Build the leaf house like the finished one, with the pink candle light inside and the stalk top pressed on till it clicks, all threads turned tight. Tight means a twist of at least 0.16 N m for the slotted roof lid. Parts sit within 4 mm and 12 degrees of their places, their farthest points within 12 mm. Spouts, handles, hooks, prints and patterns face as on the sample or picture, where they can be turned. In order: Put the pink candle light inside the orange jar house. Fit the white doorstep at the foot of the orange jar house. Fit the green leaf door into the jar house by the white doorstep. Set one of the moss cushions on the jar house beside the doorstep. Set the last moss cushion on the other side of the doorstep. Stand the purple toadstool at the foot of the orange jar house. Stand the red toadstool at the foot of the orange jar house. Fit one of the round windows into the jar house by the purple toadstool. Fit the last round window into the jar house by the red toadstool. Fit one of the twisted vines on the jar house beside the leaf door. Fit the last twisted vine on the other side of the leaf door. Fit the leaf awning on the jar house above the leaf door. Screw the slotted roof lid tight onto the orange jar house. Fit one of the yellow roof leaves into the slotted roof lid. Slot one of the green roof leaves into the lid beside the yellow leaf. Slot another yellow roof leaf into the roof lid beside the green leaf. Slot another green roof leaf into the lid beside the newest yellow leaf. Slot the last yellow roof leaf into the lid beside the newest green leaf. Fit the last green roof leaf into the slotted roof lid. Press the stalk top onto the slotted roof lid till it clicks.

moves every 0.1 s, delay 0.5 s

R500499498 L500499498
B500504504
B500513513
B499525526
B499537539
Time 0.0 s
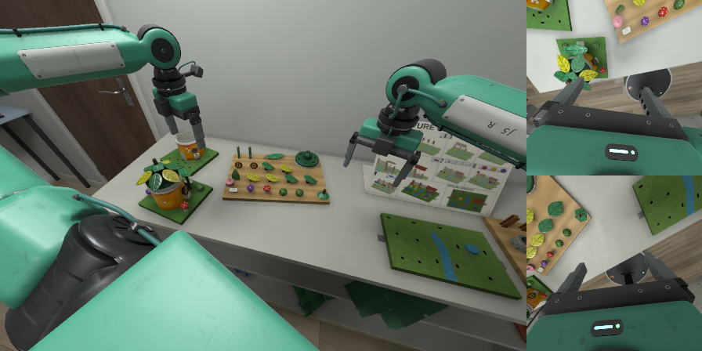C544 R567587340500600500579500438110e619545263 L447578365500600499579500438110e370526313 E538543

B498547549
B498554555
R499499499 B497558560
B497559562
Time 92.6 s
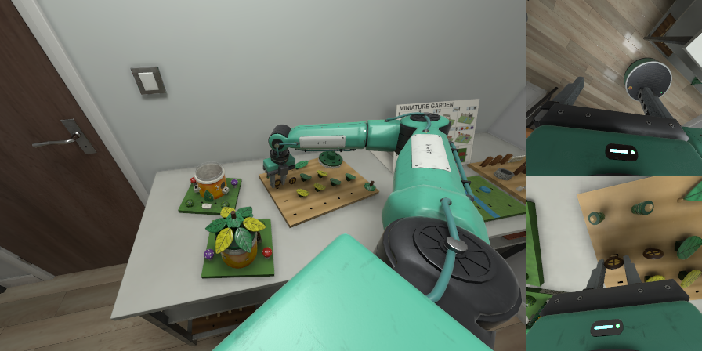C543 R511641389499600500591500542034e595567356 L353578213501600499580500561110e383526125 E462542

R450491490501480501500e453500511
R459497492500483500500e458500508
R468502494500487500500
R482505496500492501500
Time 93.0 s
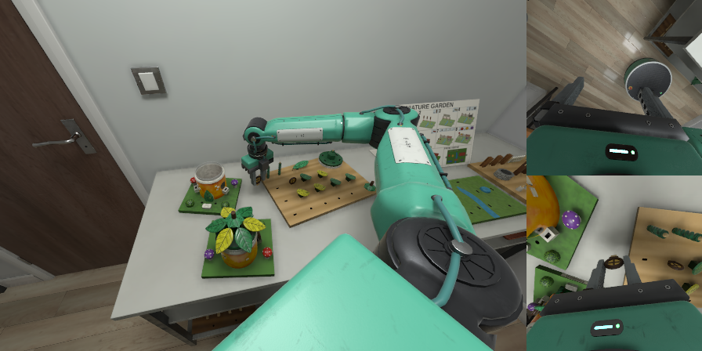C543 R488634385500600500572500569034e575565365 L353579213501600499580500561110e384526125 E462542

R494507498
R501506500
hold
R501500500
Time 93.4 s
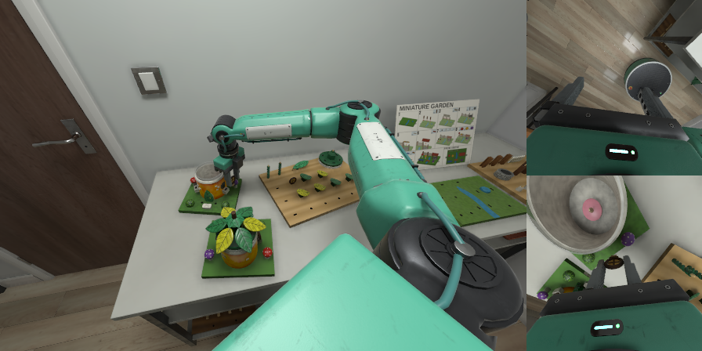C543 R467631381500600500549500587034e558564369 L354578213501600499580500561110e384526125 E462542

hold
hold
R501500500500500499500
R501501501
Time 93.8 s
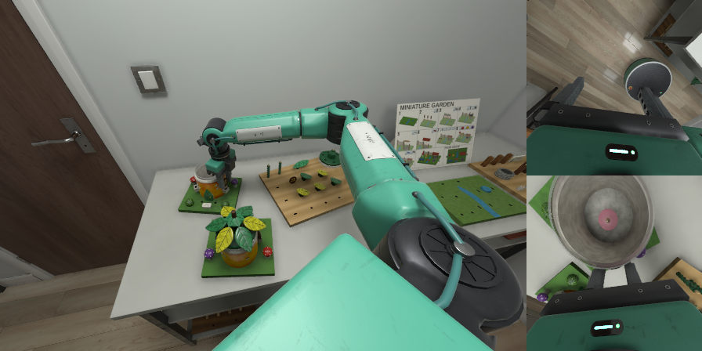C543 R464633381500600500545500589034e556565369 L354577213501600499580500561110e384526125 E462542

R500501501
R501502500
R501503500
R501504500
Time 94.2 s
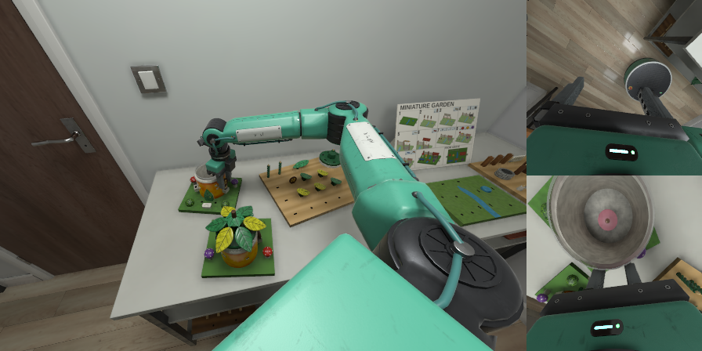C543 R464634381500600500545500589034e556565369 L354577213501600499580500561110e384526125 E462542

R501504500
R502505500
R501505500
R501505500
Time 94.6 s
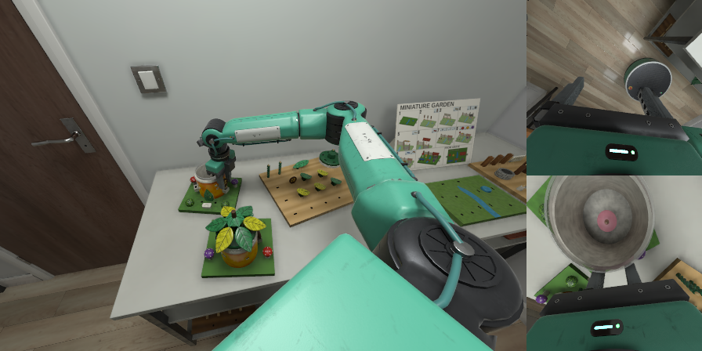C543 R464635381501600500545500589034e555566369 L354577213501600499580500561110e384526125 E462542

R502505500
R502505501
hold
hold
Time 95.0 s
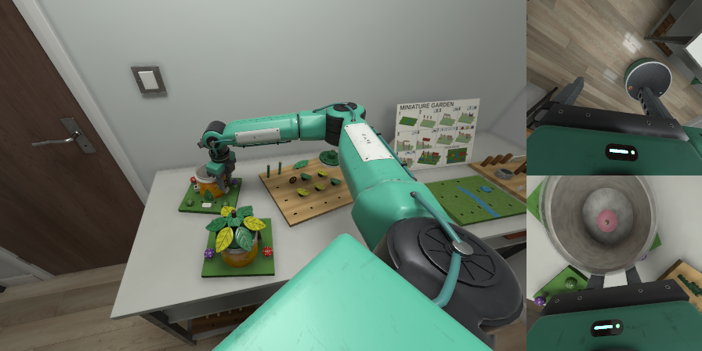C543 R464636381500600500545500589034e555567369 L354577213501600499580500561110e384526125 E462542

R502502501
R502501501
R502500501
hold
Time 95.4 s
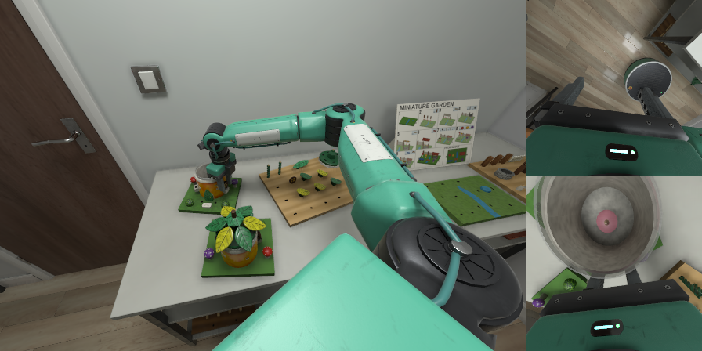C543 R464637382500600500545500589034e555567370 L353577213501600499580500561110e384526125 E462542

hold
R501499500500500500500
hold
hold
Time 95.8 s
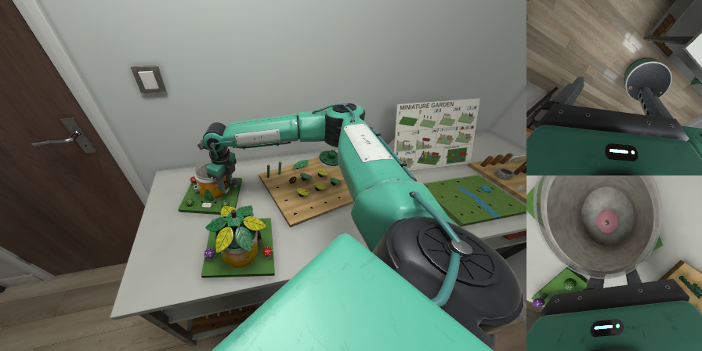C543 R464637381500600500545500589034e555567369 L353577213501600499580500561110e384526125 E462542

hold
R501499500500500500510
R501499500500500500509
hold
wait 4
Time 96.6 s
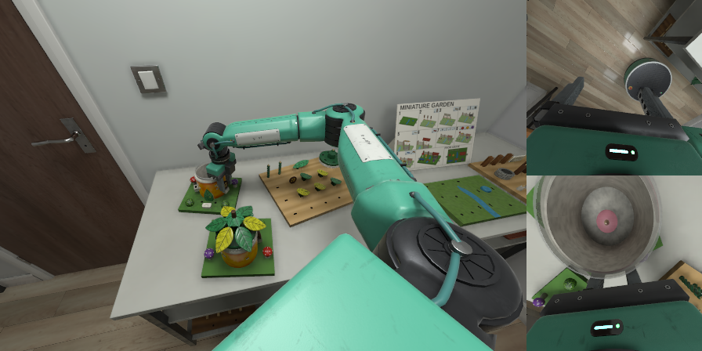C543 R464637381501600499545500589044e555567369 L354577213501600499580500561110e384526125 E462542

hold
R502500500501500500500
R503500500
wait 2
R501499499
hold
R501494500
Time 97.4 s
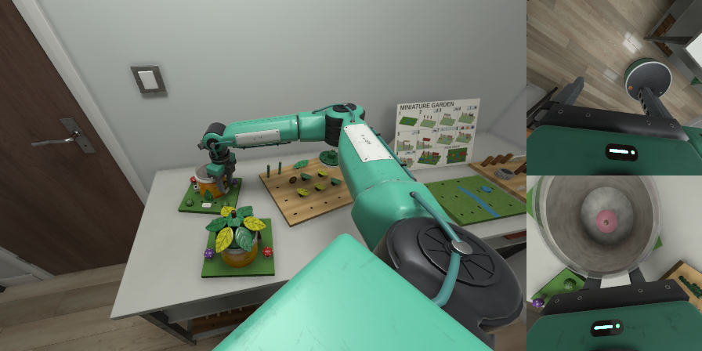C543 R464637381501600500545500589043e555567369 L354577213501600499580500561110e384526125 E462542

R501487500
R506480501500502501500
R515476503500504501500
R531481507501509502500
R546490510503514504500
R556498512503516505500
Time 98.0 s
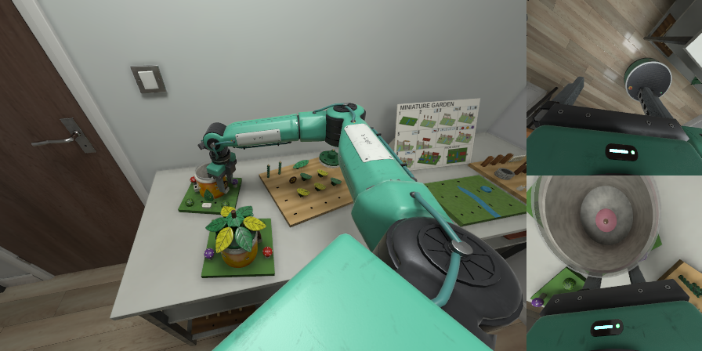C543 R464636381501600500545500589043e556566369 L354577213501600499580500561110e384526125 E462542

R558501512503517504500
R556503513503517504500
R555504513503517503500
R555504512503516503500
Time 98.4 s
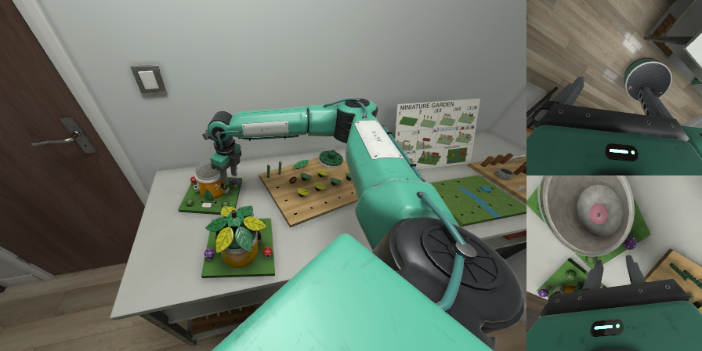C543 R474628384498600502554499584043e570563367 L354577213501600499580500561110e384526125 E462542

R554504512504516503500
R550505511504515503500
R545506510504513502500
R536508508503511501500
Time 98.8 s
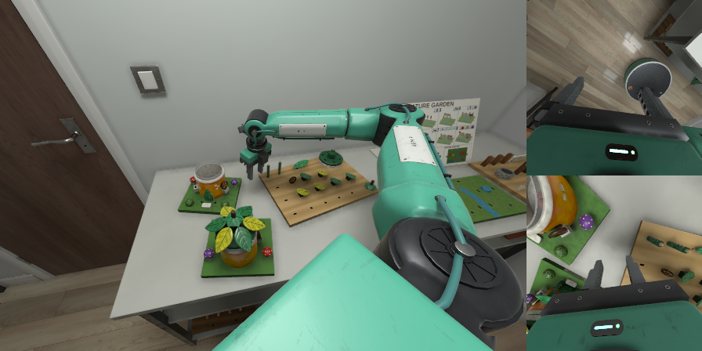C543 R495628388493599507572500570043e589564360 L353577213501600499580500561110e384526125 E462542

R528509506502509501500
R517510503501505500500
R508509501
R501505500
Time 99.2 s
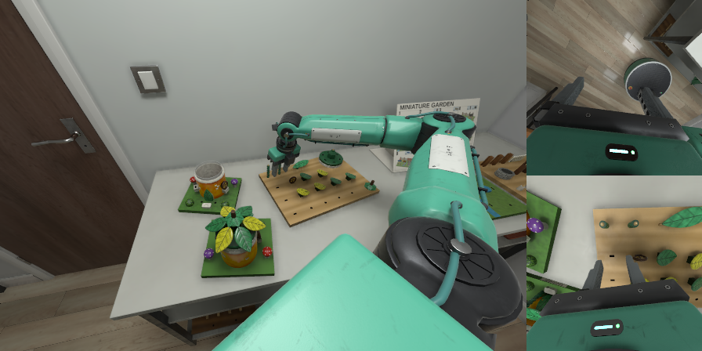C543 R521631394491598515588501548043e611565345 L353577213501600499580500561110e383526125 E462542

hold
R500499499
hold
hold
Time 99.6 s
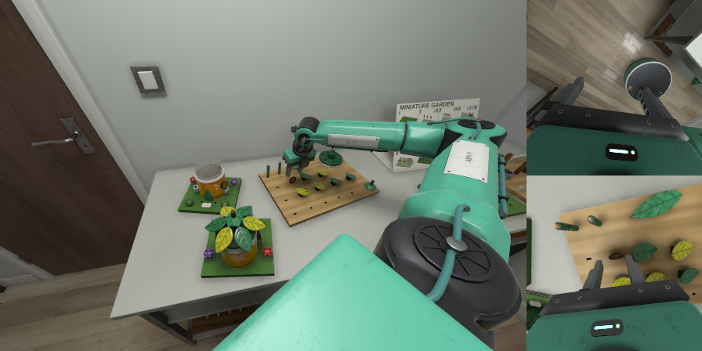C543 R531635397492598519592500538043e616565341 L353577213501600499580500561110e383526125 E462542

R500504499
R500510500
R500515500501499500500
R500518499
R501516499
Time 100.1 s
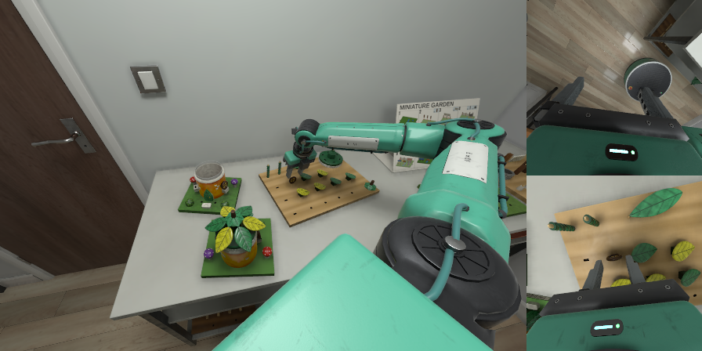C543 R531636397492598519592500539043e616565341 L353577213501600499580500561110e383526125 E462542

R501511499
hold
hold
R500499499500500500481
